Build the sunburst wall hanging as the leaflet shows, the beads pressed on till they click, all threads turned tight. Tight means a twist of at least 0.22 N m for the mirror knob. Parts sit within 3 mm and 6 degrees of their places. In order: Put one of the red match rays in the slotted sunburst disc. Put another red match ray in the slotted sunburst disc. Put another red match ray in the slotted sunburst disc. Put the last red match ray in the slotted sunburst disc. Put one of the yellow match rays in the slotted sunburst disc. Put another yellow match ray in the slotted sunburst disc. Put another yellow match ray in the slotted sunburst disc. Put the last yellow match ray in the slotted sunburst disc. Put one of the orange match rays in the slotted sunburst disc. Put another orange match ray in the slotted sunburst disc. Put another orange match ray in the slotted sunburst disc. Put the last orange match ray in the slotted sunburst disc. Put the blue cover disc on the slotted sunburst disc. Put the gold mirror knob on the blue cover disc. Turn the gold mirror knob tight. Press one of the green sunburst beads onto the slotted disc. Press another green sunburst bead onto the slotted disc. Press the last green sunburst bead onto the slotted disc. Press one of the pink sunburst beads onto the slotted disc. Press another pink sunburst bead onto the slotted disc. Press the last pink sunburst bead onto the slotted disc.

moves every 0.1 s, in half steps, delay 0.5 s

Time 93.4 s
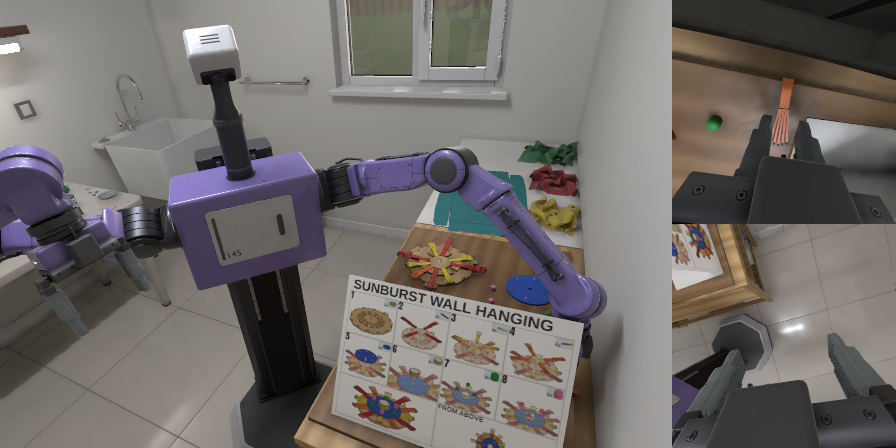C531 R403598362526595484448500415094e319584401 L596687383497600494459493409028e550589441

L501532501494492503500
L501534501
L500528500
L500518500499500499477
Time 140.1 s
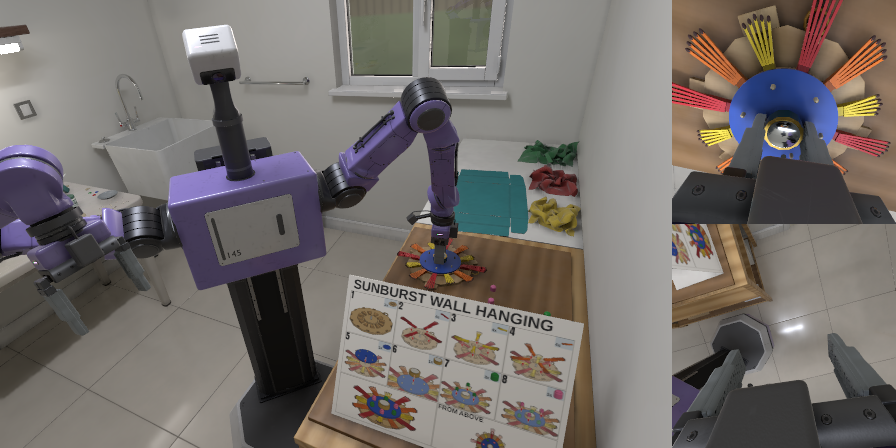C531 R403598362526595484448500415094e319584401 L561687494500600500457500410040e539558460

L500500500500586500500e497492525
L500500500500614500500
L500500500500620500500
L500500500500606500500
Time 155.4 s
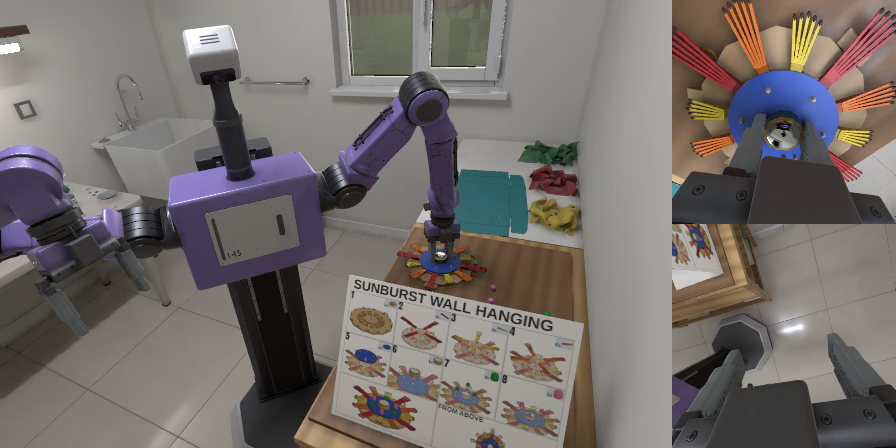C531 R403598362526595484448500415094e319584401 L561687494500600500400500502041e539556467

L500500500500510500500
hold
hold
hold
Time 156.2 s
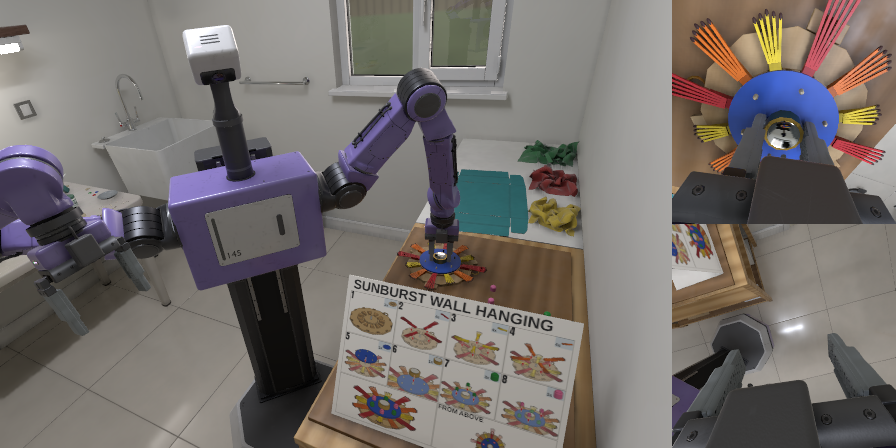C531 R403598362526595484448500415094e319584401 L561687494500600500403500524041e539555470

L500500500500354500500
L500500500500342500500
L500500500500338500500e505520453
L500500500500336500500
L500500500500336500500
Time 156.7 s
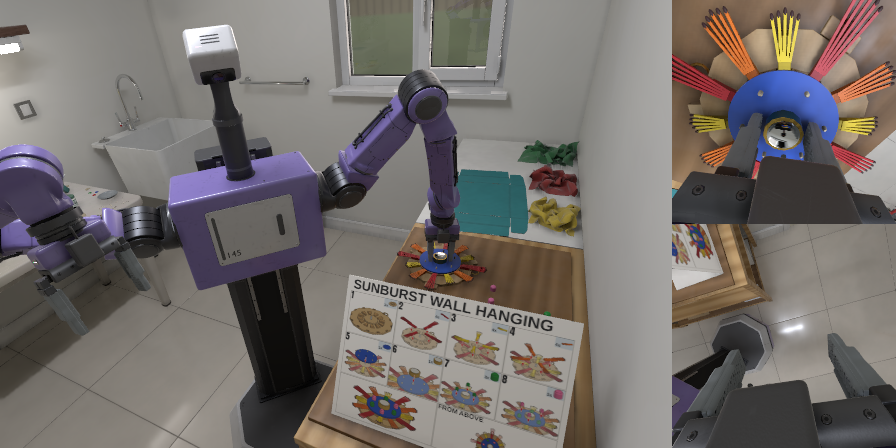C531 R403598362526595484448500415094e319584401 L561687494500600500400500495049e539557466

L500500500500336500500e504516467
L500500500500336500500
L500500500500336500500e502514473
L500500500500336500500
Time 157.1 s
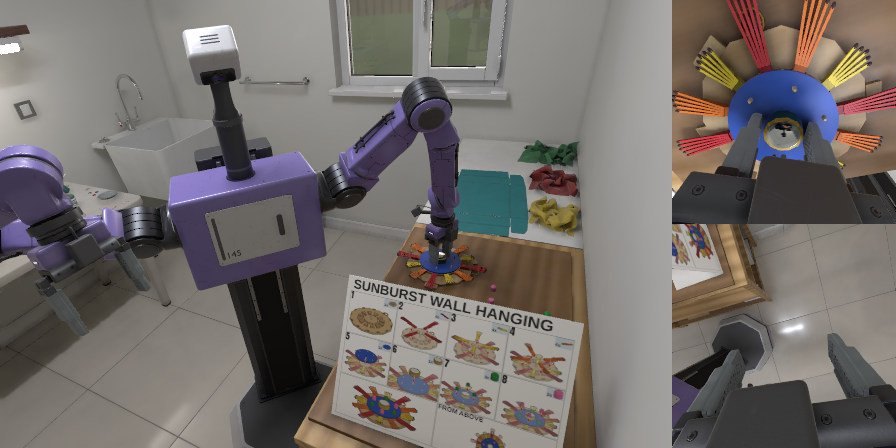C531 R403598362526595484448500415094e319584401 L561687494500600500436500424049e540560458

L501500501500336500500
L500500500500336500500e500510483
L500500500501336499500
L500500500501336499500
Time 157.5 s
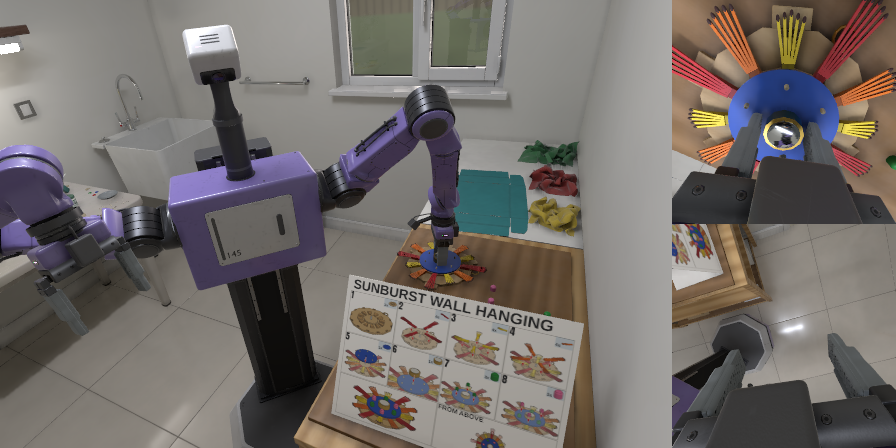C531 R403598362526595484448500415094e319584401 L561687494500600500517500401049e540562454

L500500500500336500500e501508487
L500500500499336499500
L500500500500336500500
L500500500500336500500e500506492
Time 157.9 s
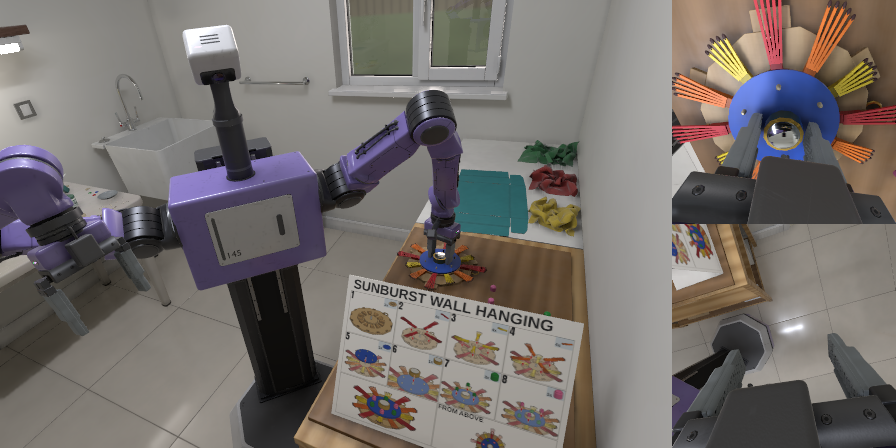C531 R403598362526595484448500415094e319584401 L561688494499600500580500440049e540563452

L500500500500336500500
L500498500500336500500
L500498500501340499500e499504493
L500500500500360500500
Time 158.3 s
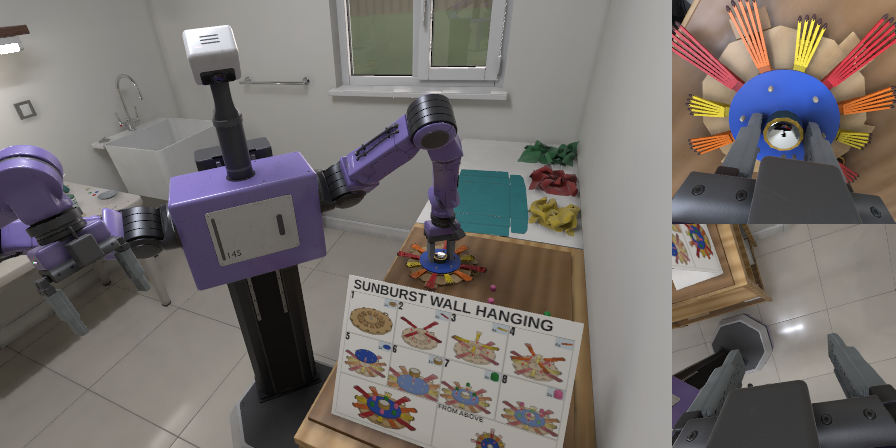C531 R403598362526595484448500415094e319584401 L561688494500600500594500533049e540565450

L500500500500386500460
L500500500500424500460
L500500500500456500460
L500500500500480500490
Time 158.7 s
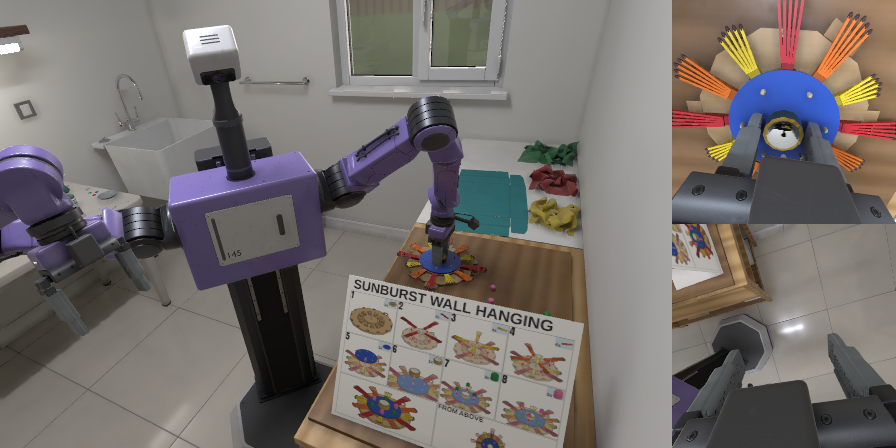C531 R403599362526595484448500415094e319584401 L561687494500600500536500593049e540565449

L500500500500494500490
L500500500500498500490
hold
hold
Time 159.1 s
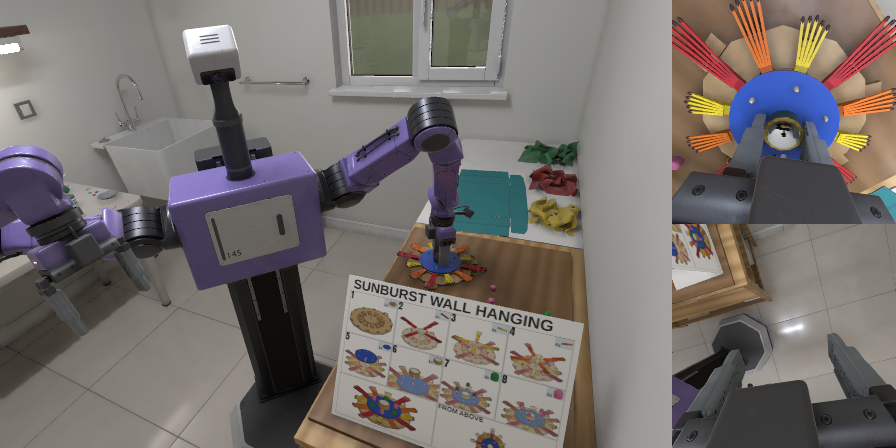C531 R403598362526595484448500415094e319584401 L561687494500600500478500597040e540565448

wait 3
L500500500500524500500e500504494
L500500500500552500500
L500500500500594500500
L500500500500626500500e500500500
L500500500500648500500
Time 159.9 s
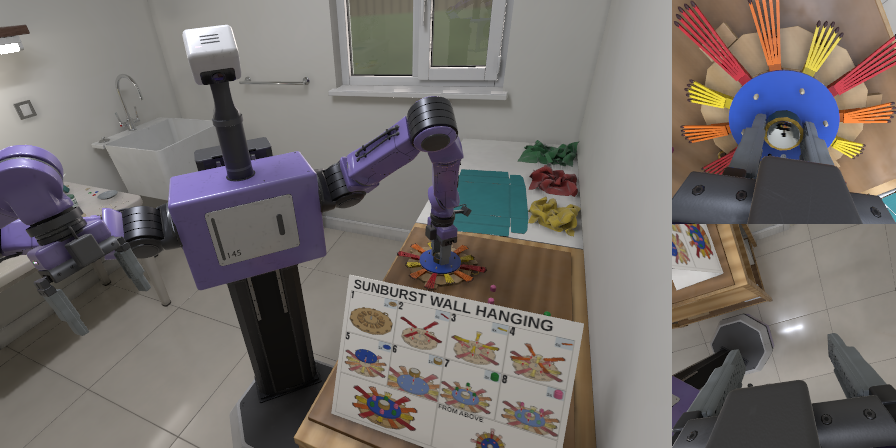C531 R403598362526595484448500415094e319584401 L561687494500600500473500596040e540565449

L500500500500654500500
L500500500500632500500e500498503
L500500500500602500500
L500500500500574500500
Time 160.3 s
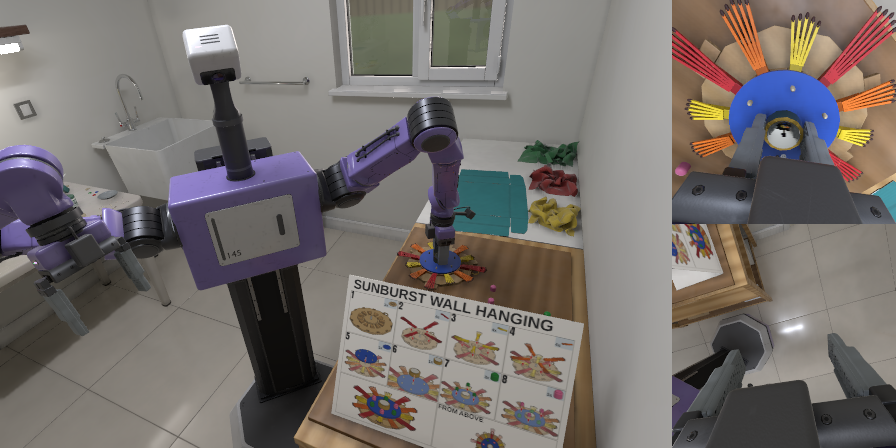C531 R403598362526595484448500415094e319584401 L561687494500600500511500599040e540565448

L500500500500562500500
L500500500500556500500
L500500500500560500500
L501500501500586500500e500498503
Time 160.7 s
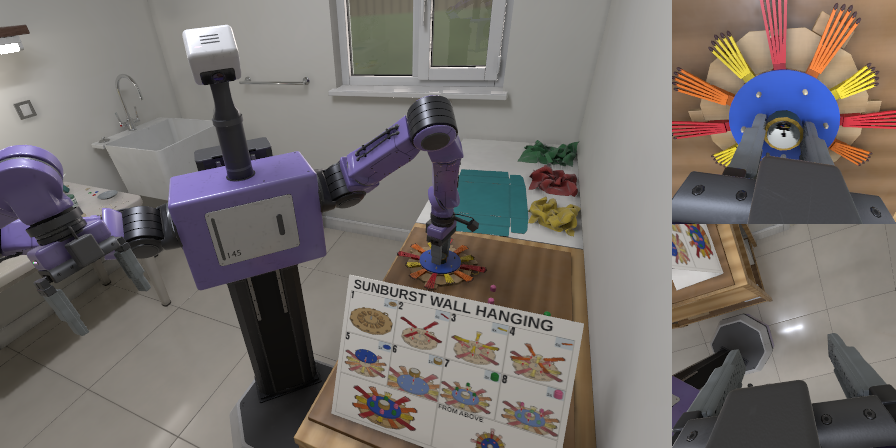C531 R403598362526595484448500415094e319584401 L561688494500600500574500567040e540565449

L501500501500618500500
L501500501500644500500e500496506
L501500501500658500500
L501500501500662500500e500494508
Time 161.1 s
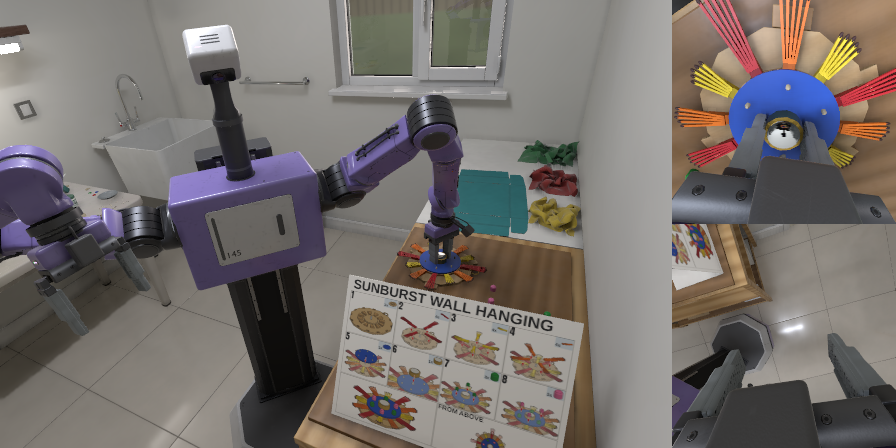C531 R403598362526595484448500415094e319584401 L561688494500600500592500540040e540565450

L501500501500660500500
L501500501500632500500
L501500501500602500500
L501500501500576500500e500498506
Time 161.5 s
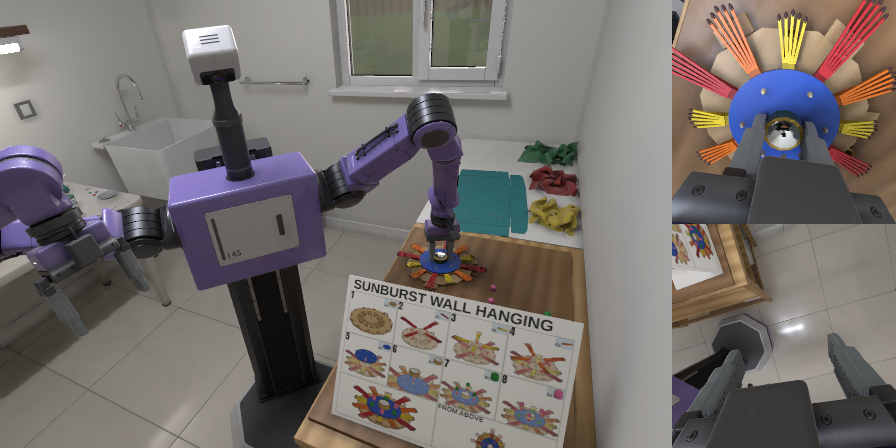C531 R403599362526595484448500415094e319584401 L561688494500600500597500474040e540564451

L501500501500562500500
L501500501500556500500
L501500501500560500500
L501500501500586500500e501494510
